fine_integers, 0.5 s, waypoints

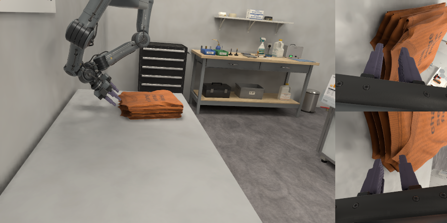R -17 -119 886, 67 30 -67, 62 27 74, 30. L -76 28 888, 70 17 -69, 67 17 72, 30. Base. Camera 405 -1418 1344, -9 93 -35, 99 13 8
-1671,-11909,88586,13779,21227,9384,2990,-7582,2781,88762,15478,19839,8442,3005,0,0,0

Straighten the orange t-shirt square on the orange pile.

-1382,-11825,97118,13849,21342,9234,2990,-7434,3023,97257,15503,19981,8345,3005,2,1,-3
